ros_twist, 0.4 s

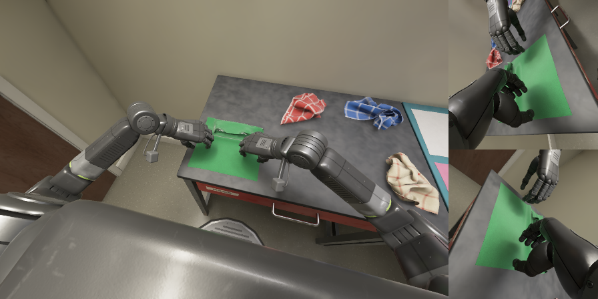R 364 -9 893, 23 3 -97, 27 96 9, 37, tips 15 21 125, 22 73 125, 4 73 125, -12 74 121, -28 75 109. L 364 183 894, 22 -3 -97, -27 96 -9, 38, tips 15 -20 124, 21 -73 125, 4 -73 126, -13 -73 122, -28 -76 109. Base. Head 14 58. Camera 65 17 1409, 50 13 -85, 24 -97 0

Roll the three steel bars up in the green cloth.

right_twist: {linear: {x: -0.086, y: 0.003, z: -0.043}, angular: {x: -0.05, y: 0.38, z: 0.27}}
right_gripper: {position: 0.037}
right_thumb: {thumb_x: 0.000, thumb_y: 0.000, thumb_z: 0.000}
right_index: {index_x: 0.000, index_y: 0.000, index_z: 0.000}
right_middle: {middle_x: 0.000, middle_y: 0.000, middle_z: 0.000}
right_ring: {ring_x: 0.000, ring_y: 0.000, ring_z: 0.000}
right_little: {little_x: 0.000, little_y: 0.000, little_z: 0.000}
left_twist: {linear: {x: -0.088, y: -0.002, z: -0.045}, angular: {x: 0.06, y: 0.37, z: -0.26}}
left_gripper: {position: 0.038}
left_thumb: {thumb_x: 0.000, thumb_y: 0.000, thumb_z: 0.000}
left_index: {index_x: 0.000, index_y: 0.000, index_z: 0.000}
left_middle: {middle_x: 0.000, middle_y: 0.000, middle_z: 0.000}
left_ring: {ring_x: 0.000, ring_y: 0.000, ring_z: 0.000}
left_little: {little_x: 0.000, little_y: 0.000, little_z: 0.000}
cmd_vel: {linear: {x: 0.000, y: 0.000}, angular: {z: 0.000}}
head: {pan: 0.00, tilt: 0.00}
